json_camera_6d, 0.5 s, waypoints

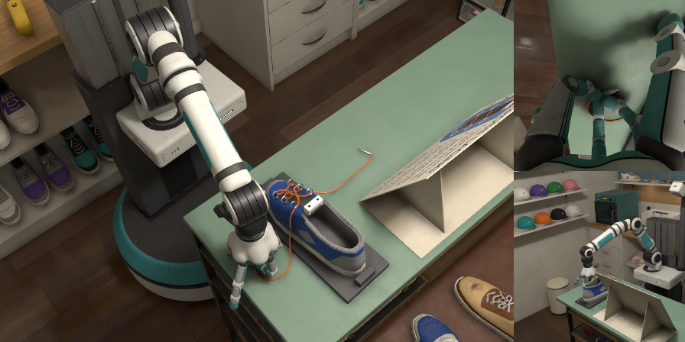R 1 205 1223, 9 58 81, 98 8 -16, 2, tips 0 -8 133, 106 -34 135, 7 9 134, -5 5 133, -102 -33 138. Base. Camera 1114, -8 -58 -81
{"arm": {"position": [0.001, 0.205, 1.223], "rotation": [0.155, -0.810, 0.566, 0.984, 0.076, -0.161], "gripper": 0.002, "thumb": [0.000, -0.008, 0.133], "index": [0.106, -0.034, 0.135], "middle": [0.007, 0.009, 0.134], "ring": [-0.005, 0.005, 0.133], "little": [-0.102, -0.033, 0.138]}, "base": [0.000, 0.000, 0.000]}

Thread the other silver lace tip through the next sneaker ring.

{"arm": {"position": [0.000, 0.196, 1.211], "rotation": [0.155, -0.809, 0.567, 0.984, 0.076, -0.161], "gripper": 0.000, "thumb": [0.000, -0.004, 0.130], "index": [0.097, -0.031, 0.141], "middle": [0.003, 0.003, 0.131], "ring": [-0.002, 0.003, 0.131], "little": [-0.096, -0.031, 0.142]}, "base": [0.000, 0.000, 0.000]}
